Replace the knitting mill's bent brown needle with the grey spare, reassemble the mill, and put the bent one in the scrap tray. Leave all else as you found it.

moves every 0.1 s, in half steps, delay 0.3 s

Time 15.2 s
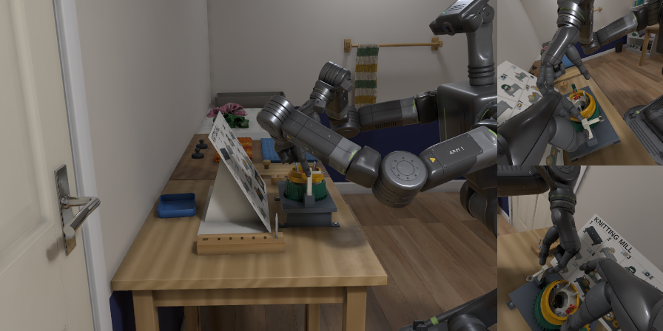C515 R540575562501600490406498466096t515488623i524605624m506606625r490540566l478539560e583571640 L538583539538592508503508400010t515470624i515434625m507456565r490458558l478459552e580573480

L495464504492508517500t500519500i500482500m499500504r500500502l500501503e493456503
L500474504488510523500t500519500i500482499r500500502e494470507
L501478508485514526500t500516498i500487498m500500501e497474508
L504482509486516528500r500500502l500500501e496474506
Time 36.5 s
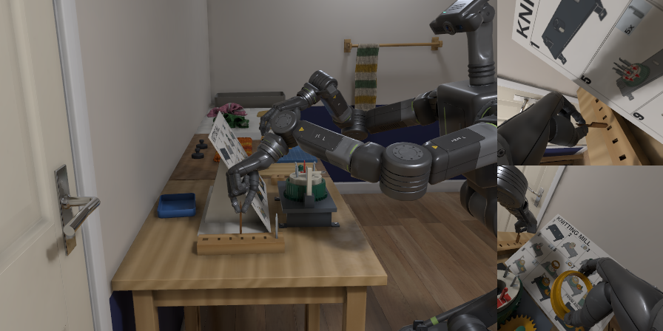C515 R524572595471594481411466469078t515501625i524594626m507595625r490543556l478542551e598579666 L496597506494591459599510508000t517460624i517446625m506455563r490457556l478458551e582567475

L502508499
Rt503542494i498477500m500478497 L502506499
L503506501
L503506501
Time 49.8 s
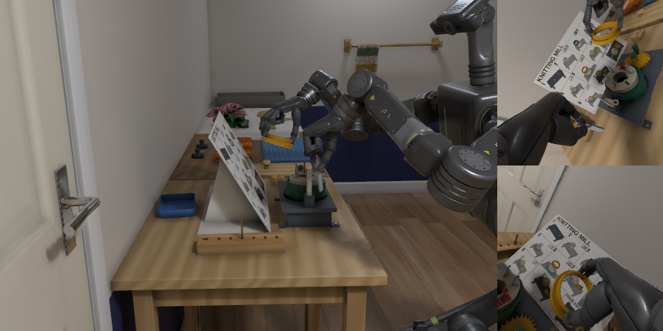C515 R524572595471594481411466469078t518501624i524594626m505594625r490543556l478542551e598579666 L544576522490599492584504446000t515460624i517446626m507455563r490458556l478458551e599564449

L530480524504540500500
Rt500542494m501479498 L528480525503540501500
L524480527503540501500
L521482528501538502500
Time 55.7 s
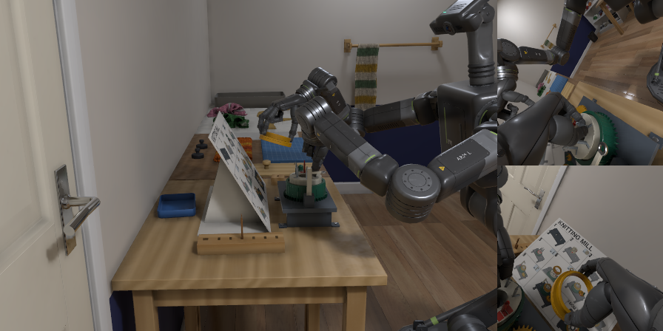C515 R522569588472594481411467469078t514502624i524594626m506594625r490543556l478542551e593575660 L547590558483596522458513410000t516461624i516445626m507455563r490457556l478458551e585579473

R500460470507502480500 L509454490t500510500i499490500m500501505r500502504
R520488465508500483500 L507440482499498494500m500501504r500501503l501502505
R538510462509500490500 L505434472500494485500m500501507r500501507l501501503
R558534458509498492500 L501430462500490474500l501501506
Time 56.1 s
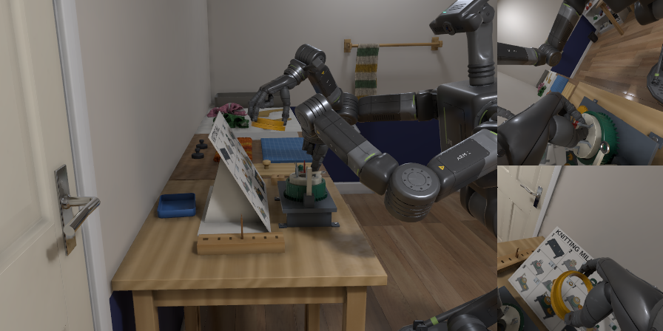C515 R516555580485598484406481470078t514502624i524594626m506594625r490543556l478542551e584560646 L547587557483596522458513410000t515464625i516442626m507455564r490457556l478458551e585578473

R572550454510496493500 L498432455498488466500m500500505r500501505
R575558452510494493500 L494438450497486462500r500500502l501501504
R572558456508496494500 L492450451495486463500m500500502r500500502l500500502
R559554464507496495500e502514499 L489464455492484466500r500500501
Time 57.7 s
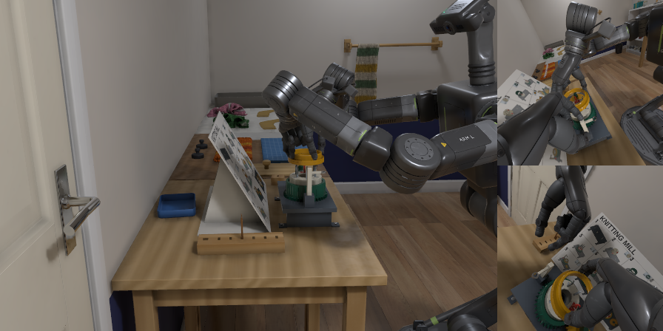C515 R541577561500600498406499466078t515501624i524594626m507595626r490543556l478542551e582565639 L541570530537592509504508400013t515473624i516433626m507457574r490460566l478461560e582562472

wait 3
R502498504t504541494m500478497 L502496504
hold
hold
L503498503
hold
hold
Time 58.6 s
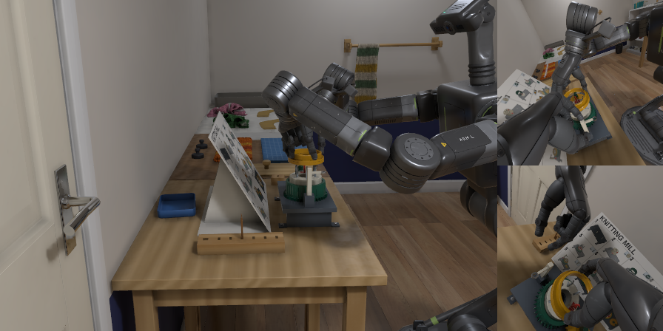C515 R541577562500600498406499466078t516501624i524594626m506594625r490543556l478542551e582565639 L541570530537592509504508400013t515473624i516433626m507457574r490460566l478461560e582562472

R503500503501498502500
R505504502
R504512500502498504500
R503518501t501542495
R503524501
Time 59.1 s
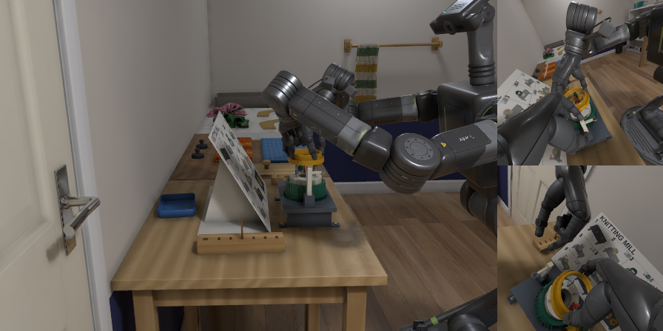C515 R541577562500600498406499465078t516501624i524594626m506594625r490543556l478542551e582565639 L541570531537592509503508400013t515473624i516433626m507457574r490460566l478461560e582562472

R503526503
R503526503
R501526502
R501522502
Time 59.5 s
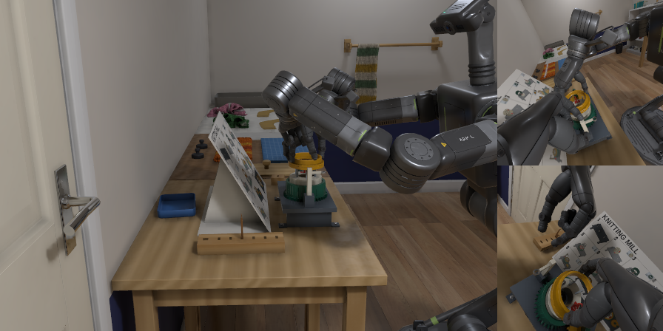C515 R541581562498600499407498464078t516501624i524594626m506594625r490543556l478542551e583568640 L541570531537592509504508400013t515473624i516433626m507457574r490460566l478461560e582562472

R501518502
R503514501
R503512501
R503510501
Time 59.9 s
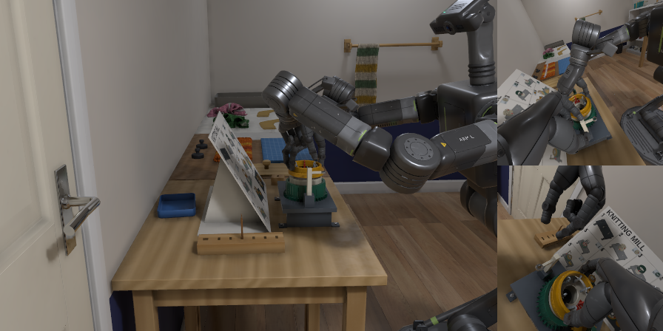C515 R541586562498600499407498464078t516501625i524594626m506594625r490543556l478542551e584571641 L541570531537592509504508400013t515473624i516433626m507457574r490460566l478461560e582562472

R503510501
R503510501
hold
R503510503
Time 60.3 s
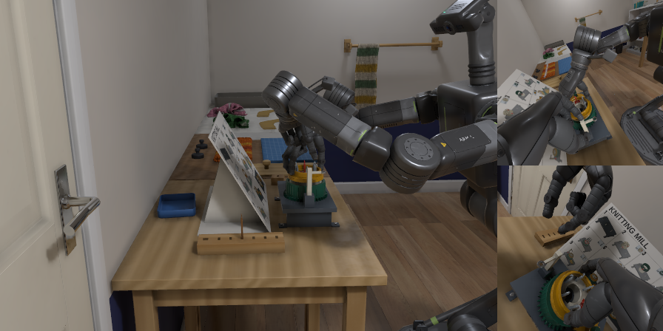C515 R541589562498600499407498464078t515501625i523594626m506594625r490543556l478542551e584572642 L541570531537592509504508400013t515473624i516433626m507457574r490460566l478461560e582562472

hold
hold
hold
R503512503
R503514501
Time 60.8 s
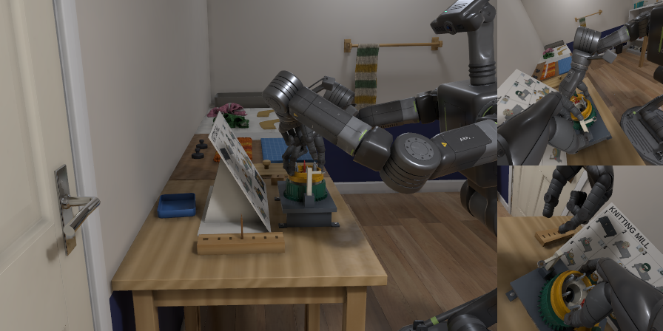C515 R541589562498600499407498464078t515501625i523594626m506594625r490543556l478542551e584572642 L541570531537592509504508400013t515473624i516433626m507457574r490460566l478461560e582562472

R503520503
R503524503
R503530503t503543494i499479500m500479497
R503534503e504526500
R503538503e506526499 Le501494497
R501540502
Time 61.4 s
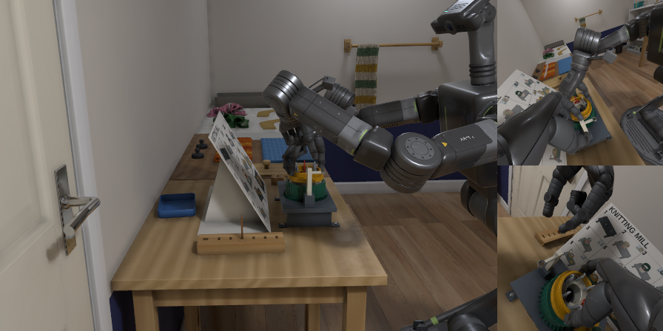C515 R541590562497600498407497464078t515501624i523594626m506594625r490543556l478542551e585573642 L541570531537592509503508400013t515473624i516433626m507457574r490460566l478461560e582562472

R503540503
R503542503
hold
hold
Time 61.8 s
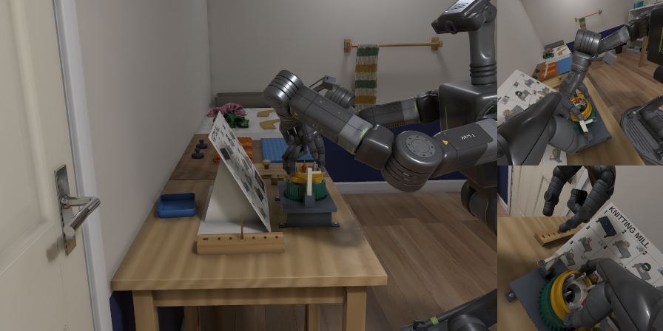C515 R541590562497600498407496464078t515501624i524593625m506594624r490543556l478542551e585574642 L541570531537592509503508400013t515473624i516433626m507457574r490460566l478461560e582561472

R503536503
R503528503
R503516503
R503506503
R503500503502500499500
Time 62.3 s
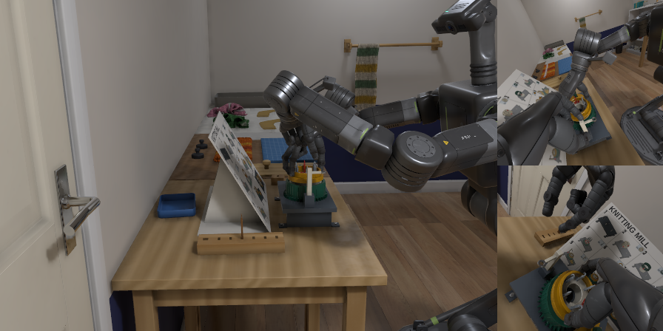C515 R541590562497600498407497465078t515501624i524594625m506594624r490543556l478542551e585574642 L541570531537592509503508400013t515473624i516433626m507457574r490460566l478461560e582561472

R505496502
R504494500
R504494500
R504492500
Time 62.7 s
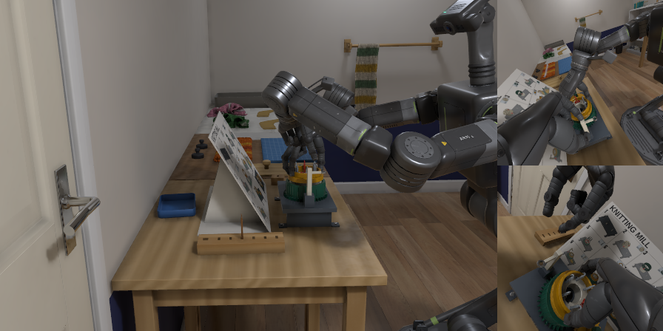C515 R541590562498600499407498465078t515501624i525594625m506594625r490543556l478542551e584573641 L541570531537592509504508400013t515473624i516433626m507457574r490460566l478461560e582561472

hold
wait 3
R503494503t501522500i499489501m500489500 L519498488t500503500i500498499
R503496503t500499500i500499500m500499500 L534498472
R503496501500500500500i500501500m500501500 L549496457
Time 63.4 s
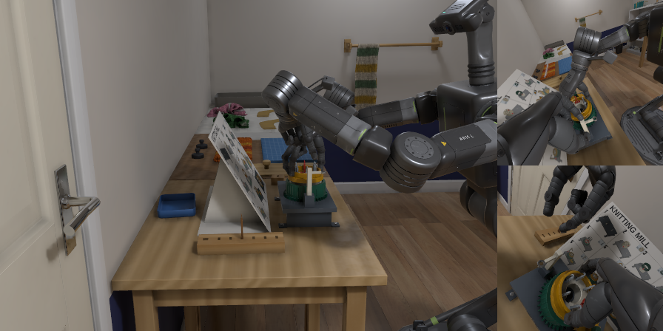C515 R541590562498600500406498465078t515501624i524594625m506595625r490543556l478542551e584572641 L541570531537592509504508400013t515473624i516433626m507457574r490460566l478461560e582561471

Rt500498500i500501500m500501500 L554496453500502500500
Rt500498500i500501500m500501500 L545496463i499499500
Rt500498500i500502500m500502500 L527498482
R502496504t500492500i499508500m500508500r500498503l501498502 L502502506
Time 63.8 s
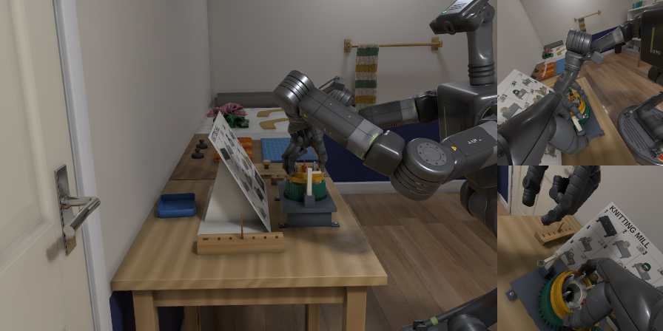C515 R541590562498600499406498465083t515499624i525596625m506597625r490543556l478542551e584572642 L548570524537593509503508400016t515476624i516431625m507457574r490460566l478461560e586563465

R502492504t500490499i499509499m500511500r501497504l500499503 L483504527
R502480504i499506499m500507500r500498506l501498505 L460506550
R501466502l500499503 L444506563
R498448505498500501500l500500502 L439510570
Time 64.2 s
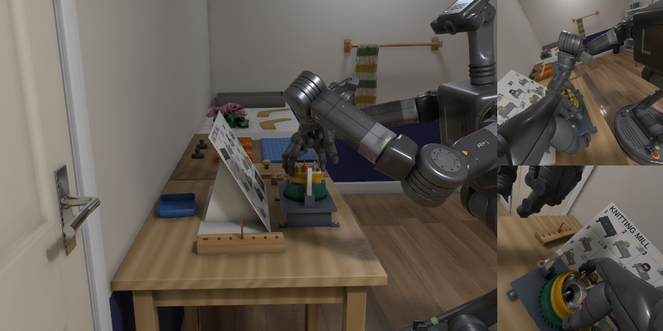C515 R541589562498600499407498465094t515494624i524602625m506602625r490542557l478541552e584572641 L551570521537592509503508400017t515476624i515431625m507457574r490460566l478461560e590565460

R497436512497500503500r500500502l500500502e494474501 L444514568
R491430530494500511500r500500502e502480519 L464518553
R485430546490500517500r500500502 L482522534
R476432565484500524500r500500502l501500502 L498520516
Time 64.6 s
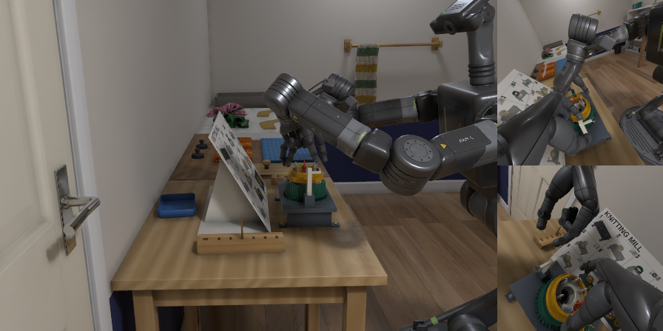C515 R540582562498600499407498465096t515488623i524606624m506607625r490540562l478540556e583569641 L540572533538592508502508400017t515476624i515431625m507457574r490460566l478461560e582563472

R471436575483500527500r500500502 L505516507
R470446576483500527500
R475454563485500522500l500499501
R480466545489500515500
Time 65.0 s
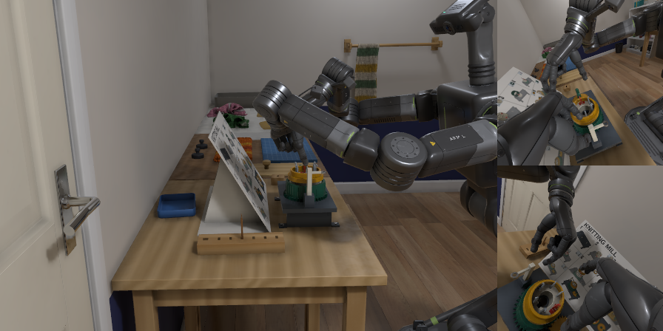C515 R536568572485598491408483465096t515488623i524606624m506607625r490540565l478540558e585565648 L536576539537592508502508400017t515476624i515431625m507457574r490460566l478461560e579563479

R490478526494500511500
R496490511496500506500
hold
R503498501
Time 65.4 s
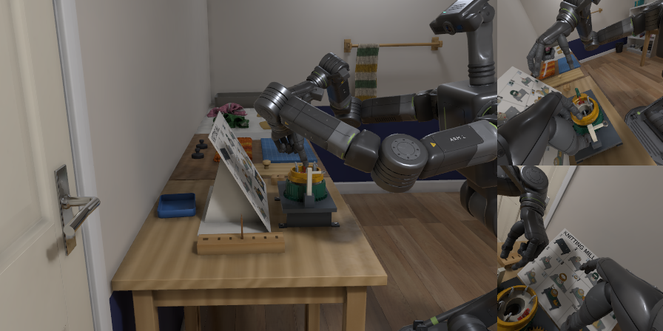C515 R530560583472594482411467467096t515488623i524606624m506607625r490540566l478539560e591566660 L537577540537592508503508400017t515476624i515431625m507457574r490460566l478461560e579564479

L503498501
hold
hold
R502498499
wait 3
L504504500
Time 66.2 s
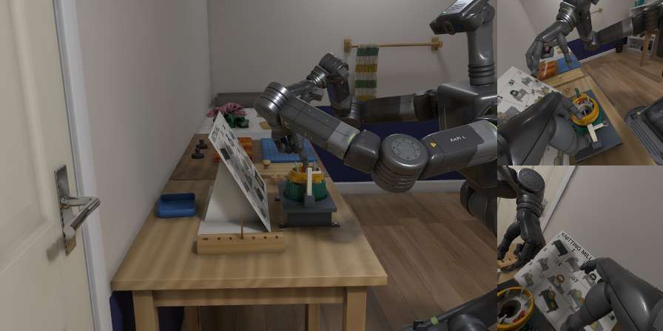C515 R530559584470594481412465468096t515488623i524606624m506607625r490540566l478539560e592567661 L537577540537592508503508400017t515476624i515431625m507457574r490460566l478461560e579564479

L507512501
L509522501
L512528502e509514485
L514530503e509516485
L514528503
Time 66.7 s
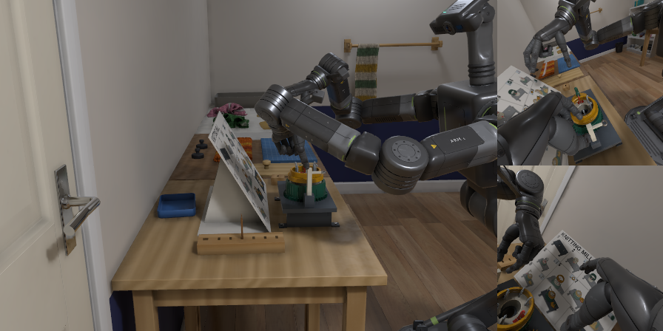C515 R530559584470594481412465468096t515488623i524606624m506607625r490540566l478539560e592567661 L537579540537592508503508400017t515476624i515431625m507457574r490460566l478461560e580565479

L512522502
L509518501
L505510502
L503504503
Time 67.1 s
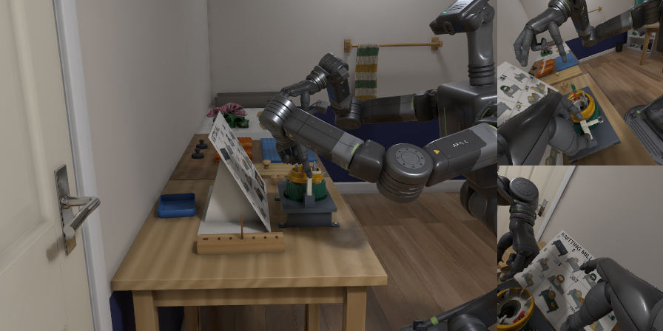C515 R530559584470594481412465468096t515488623i524606624m506607625r490540566l478539560e592567661 L539585540537592508503508400017t515476624i515431625m507457574r490460566l478461560e581568476

L503500501
hold
hold
hold
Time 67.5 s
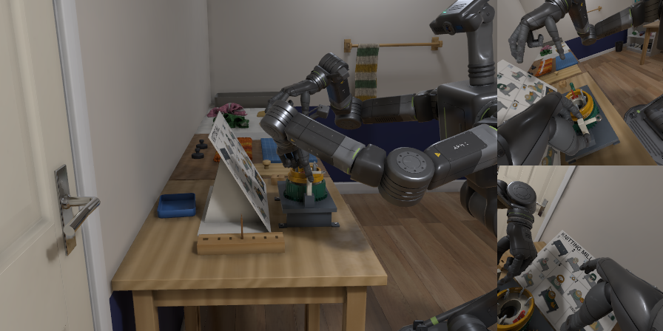C515 R530559584470594481412465468096t515488623i524606624m506607625r490540566l478539560e592567661 L540587540537592508503508400017t515476624i515431625m507457574r490460566l478461560e582570475

hold
hold
L502498499
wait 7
Lt500497500i500501500
L503498501502500499500t500495500i500504500
Lt500495500
Lt500495500i500504500
Lt499496500i500504500
Lt499496500i500504500
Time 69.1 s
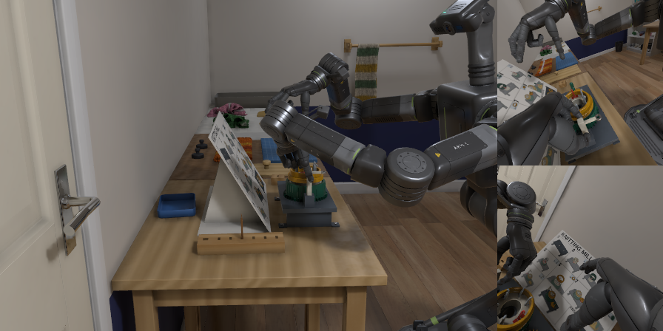C515 R530559584470594481412465468096t515488623i524606624m506607625r490540566l478539560e592567661 L540587540537592509503508400014t515474624i515432625m507457574r490460566l478461560e582570475

Lt500496500i501504500
Lt500495500i500504500
Lt500495500i500504500
L502496499t500495500i500504500
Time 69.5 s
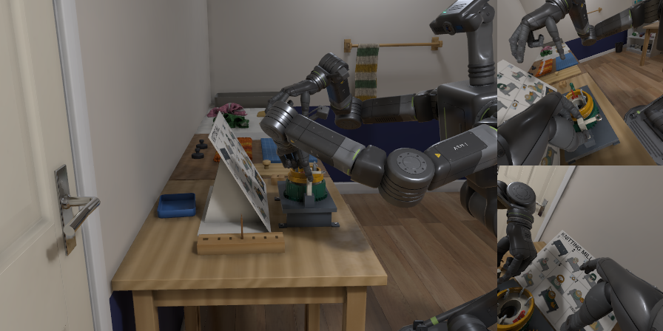C515 R530559584470594481412465468096t515488623i524606624m506607625r490540566l478539560e592567661 L540587540538592509503509400006t515468624i515437625m507457574r490460566l478461560e582571475

L502490499t500498499i500502499
L502482499t501493497i501507497m500500499r500500498l501500499
L503470501t501488495i502512495m500500497r500500497l501500497
L503464501500498500500t502486495i502513496
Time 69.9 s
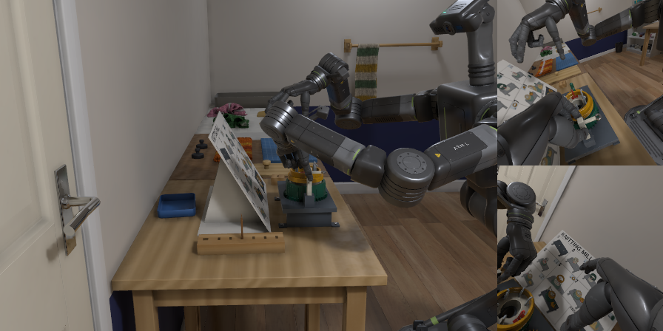C515 R530559584470594481412465468096t515488623i524606624m506607625r490540566l478539560e592567661 L540587540538592509503509400001t515464625i515440626m507457574r490460566l478461560e582571475

L503462501498496501500m500500497r500500497l501500497
L504468498499490503500m500500497r500500497l501499498
L504478498495478504500m500500497l501499498
L504490498494468507500m500500497r500500497l500500498
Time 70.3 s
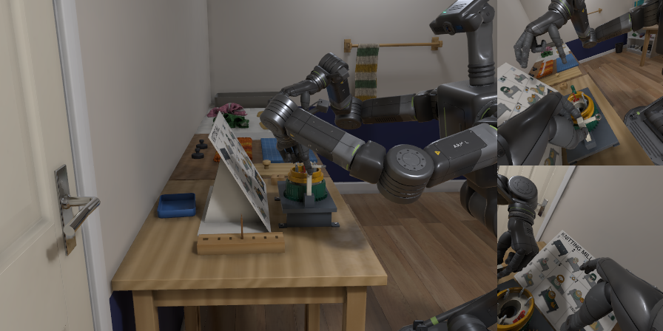C515 R530559584470594481412465468096t515488623i524606624m506607625r490540566l478539560e592567661 L540583540538592509503509400000t515463624i516441625m507457572r490460564l479461557e582568475

L504496498494462507500
L506498498496462506500m500500497r500499497l500500498
L504498498496460506500
L504498498498460505500m500500497r500499498l500499498e525498461
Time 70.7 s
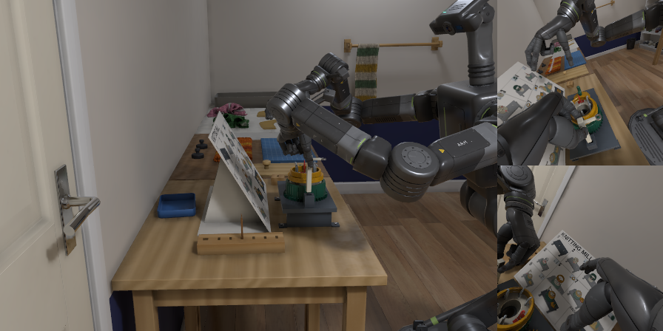C515 R530559584470594481412465468096t515488623i524606624m506607625r490540566l478539560e592567661 L540578540534594511516506402000t515463624i516441625m507456568r490460561l479460555e583567471

L504498500498460505500
L506498499498460505500m500499498r500499498
L504498500500460504500
L504498498500460504500m500499498l500499499
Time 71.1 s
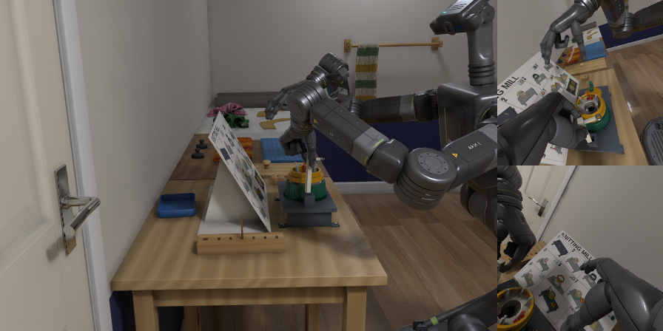C515 R530559584470594481412465468096t515488623i524606624m506607625r490540566l478539560e592567661 L540579540526595517543505410000t515463624i516441625m507456565r490459558l479460552e588568463

L504498498501460502500
L504496500501460502500
L504496500503460501500
L504498500503460503500
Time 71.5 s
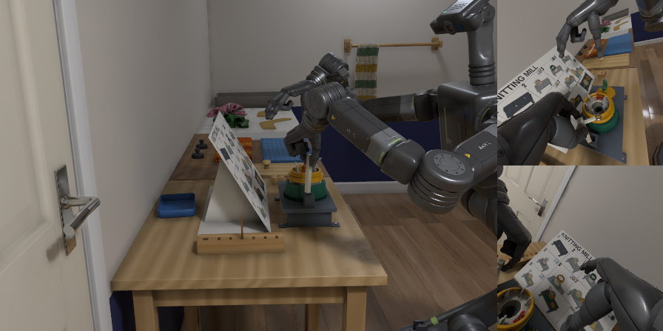C515 R530559584470594481412466468096t515488623i524606624m506607625r490540566l478539560e592567661 L540579540517596522566506425000t515463624i516441625m507455563r490458556l478459551e593567457

L504500498504460500500
L504498498504460500500
L504496498506460499500
L504498500506460499500
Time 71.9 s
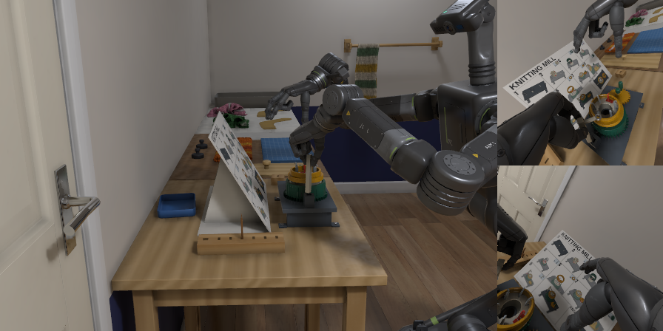C515 R530559584470594481412466468096t515488623i524606624m506607625r490540566l478539560e592567661 L541578540509596527584508446000t515463624i516441625m507455562r490458556l478458551e596567453

L504498500506460499500
L504498500508462499500e495496504
L504498500507466497500
L502498499507470497500
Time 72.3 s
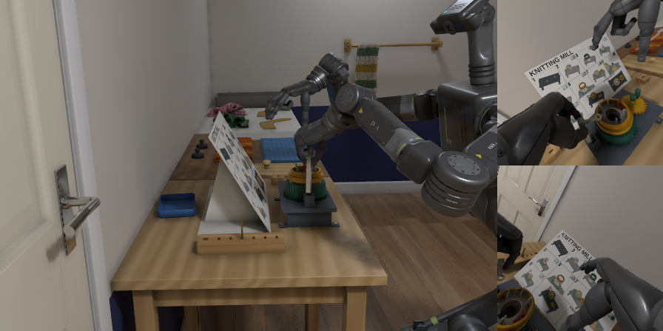C515 R530559584470594481412466468096t515488623i524606624m506607625r490540566l478539560e592567661 L541579540501595533596509472000t515463624i516441625m507455562r490458556l478458551e597567452

L503498501506478498500
L503498501504486498500
hold
L503498501
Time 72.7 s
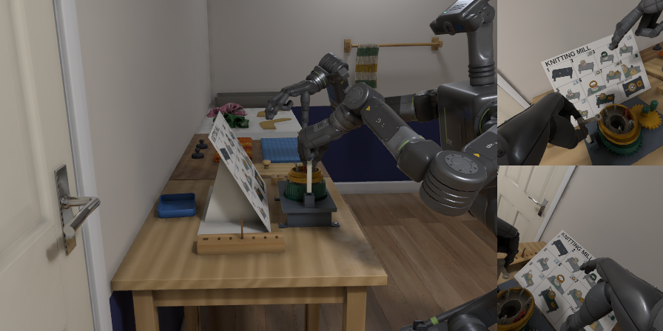C515 R530559584470594481412466468096t515488623i524606624m506607625r490540566l478539560e592567661 L541578540493593537600508496000t515463624i516441625m507455562r490458556l478458551e596567453

hold
hold
hold
hold
hold
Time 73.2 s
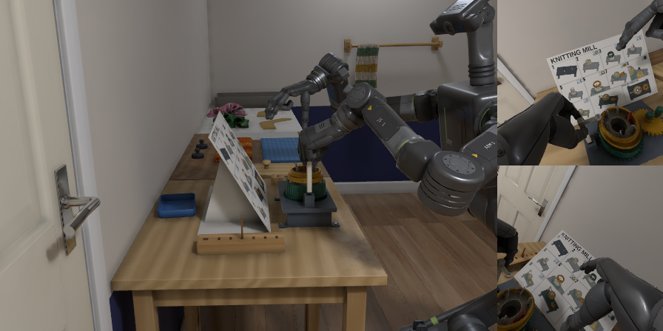C515 R530559584470594481412465468096t515488623i524606624m506607625r490540566l478539560e592567661 L541579540492592538600508503000t515463624i516441625m507455562r490458556l478458551e595567453

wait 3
L503500501501498502500
L503502501
L503506503
L503508503
L503510501
L502510499
L502510499
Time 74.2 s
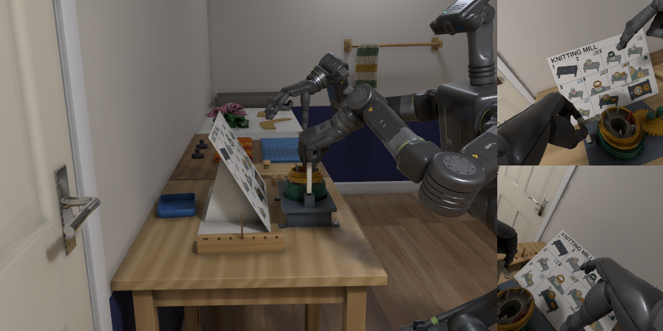C515 R530559584470594481412465468096t515488623i524606624m506607625r490540566l478539560e592567661 L541579540491592538600508504000t515463624i516441625m507455562r490458556l478458551e596568453

L503510501
L503510501
L503510501
L500510500501498502500
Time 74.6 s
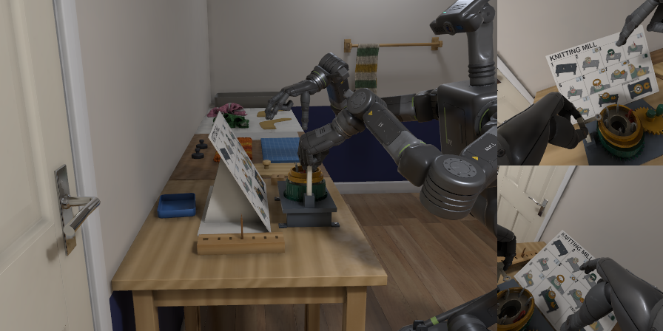C515 R530559584470594481412465468096t515488623i524606624m506607625r490540566l478539560e592567661 L541582540491592538600508503000t515463624i516441625m507455562r490458556l478458551e596569453

L500510500
L503510501
L503508501
L503508501
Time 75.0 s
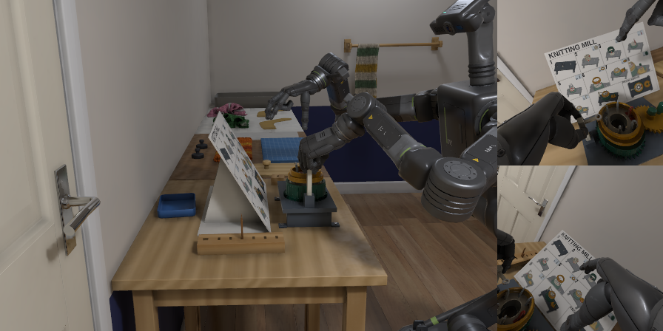C515 R530559584470594481412465468096t515488623i524606624m506607625r490540566l478539560e592567661 L541584540491592538600509504000t515463624i516441625m507455562r490458556l478458551e597570453

L502506499
L503504501
L503502501
hold
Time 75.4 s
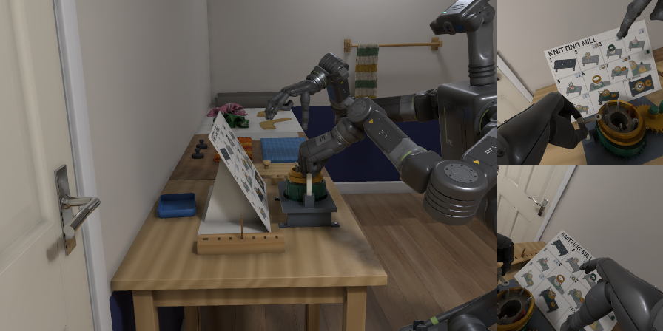C515 R530559584470594481412465468096t515488623i524606624m506607625r490540566l478539560e592567661 L541587540490592539599509504000t515463624i516441625m507455562r490458556l478458551e598571453

hold
hold
hold
hold
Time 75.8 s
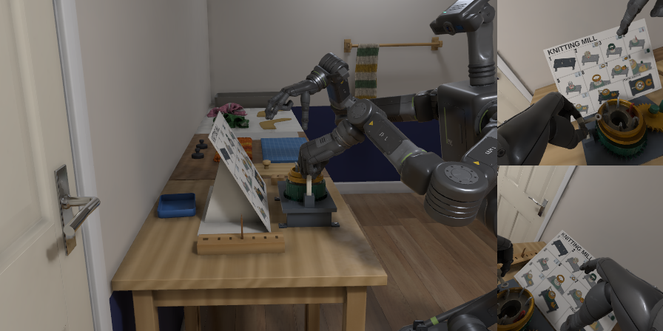C515 R530559584470594481412465468096t515488623i524606624m506607625r490540566l478539560e592567661 L541588540490592539599509504000t515463624i516441625m507455562r490458556l478458551e598572452

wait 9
Lt501492498i501508498r500499500
Lt500499500i500501500r500499500
Lt500501500i500499500r500501500
Lt500501500i500499500r500501500
Lt500502500i500498500
Lt500503500i500498500
hold
Lt500503500m500501503r500501502l500501502
Lm500501504r500501506l500501503
Lm499501508l501503504
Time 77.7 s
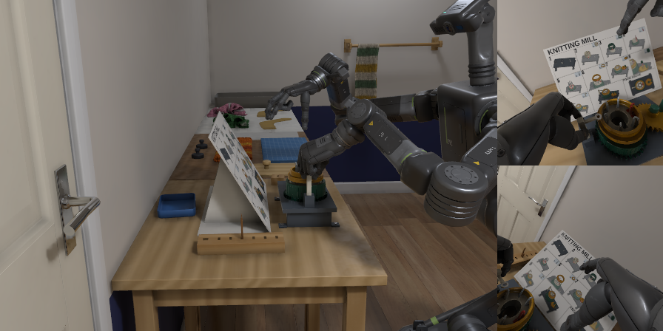C515 R530559584470594481412466468096t515488623i524606624m506607625r490540566l478539560e592567661 L541588540490592538600509504004t515466624i516439626m507455562r490458556l478458551e598572452

L502496499t500501500i499499500m499499505l501501505
L502492499m500500503r500500502
L503486497m500500502r500500502l500500503
L503476492m500500502
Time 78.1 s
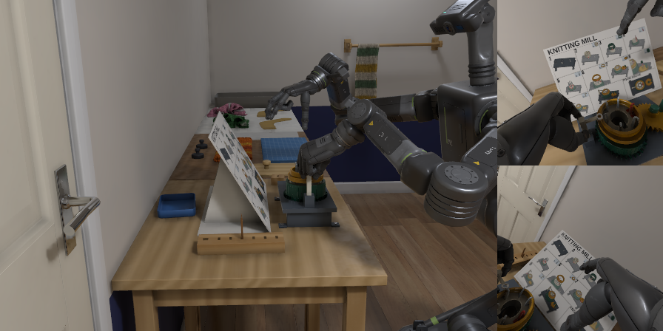C515 R530559584470594481412465468096t515488623i524606624m506607625r490540566l478539560e592567661 L541588540490592539600509504007t515469624i516437626m507456567r491460561l478460554e598572452

L503464488m500500502r500500502l500500502
L499452483499502503500m500500502r500500502
L486456473501504502500m500500502
L458480453508502499500m500500502r500500502e524488475
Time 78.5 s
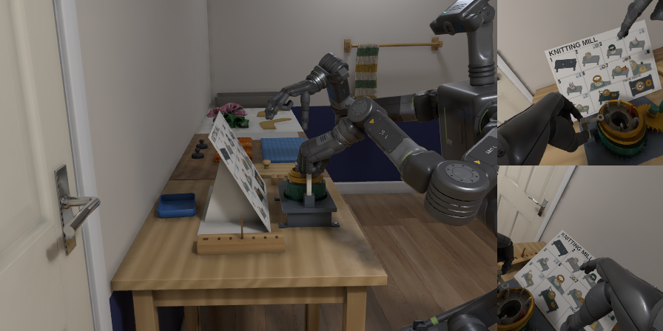C515 R530559584470594481412465468096t515488623i524606624m506607625r490540566l478539560e592567661 L541586539490592539600509504008t515469624i515436626m506456571r491459563l479461558e598571452

L434506433515500494500m500500502
L423522422519496489500
L421526423519494488500
L419528424515494489500
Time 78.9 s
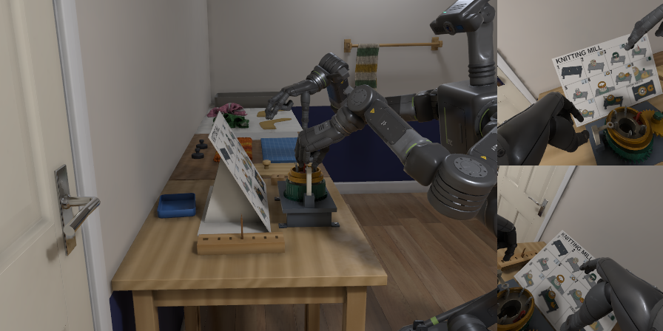C515 R530559584470594481412465468096t515488623i524606624m506607625r490540566l478539560e592567661 L537578534490591540600509503008t515469624i515436626m507456573r491460565l478460559e600567449

L418528426511494495500
L419528433506494499500
L419530437503494501500
L420532441500494504500
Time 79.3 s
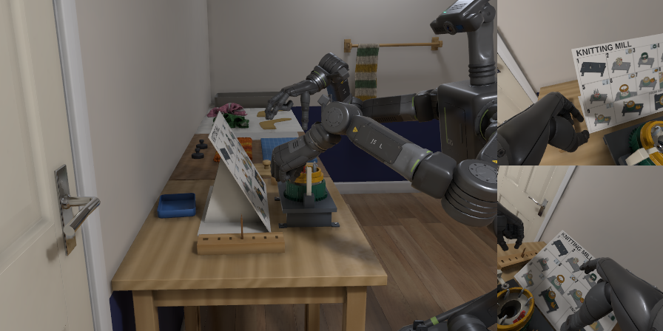C515 R530559584470594481412466468096t515488623i524606624m506607625r490540566l478539560e592567661 L521584518496586551600501506008t515469624i515436626m507456574r491460566l479460559e604570446

L429532452
L448534470498496505500
L468530487
L487522501
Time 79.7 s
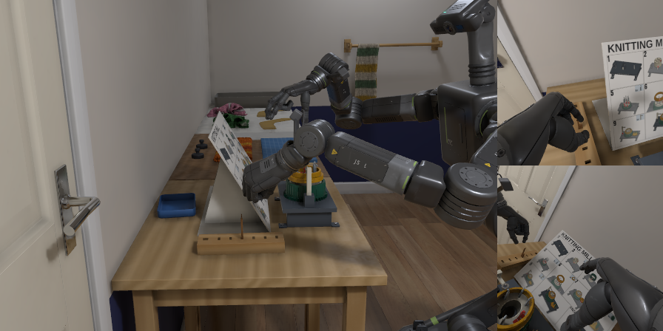C515 R530559584470594481412465468096t515488623i524606624m506607625r490540566l478539560e592567661 L504590505494584554600500510008t515469624i515436626m507456574r491460566l479460559e601572450

L498512505
hold
hold
hold
